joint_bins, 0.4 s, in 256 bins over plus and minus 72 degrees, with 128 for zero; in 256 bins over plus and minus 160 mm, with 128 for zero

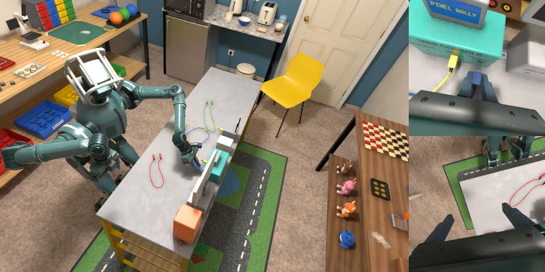R joints -5 124 31 106 -50 101 -149, 339 -340 262, 0 0 -100, 0 100 0, 110. L joints 106 14 -114 84 -108 61 79, 610 33 48, 58 0 -81, 1 -100 1, 20. Torso joints 246. Base. Camera 845 -765 1160, -19 67 -72, 92 38 11

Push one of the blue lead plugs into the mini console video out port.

128 128 128 128 128 128 128 255 128 126 127 123 131 126 124 25 127 128 128 128
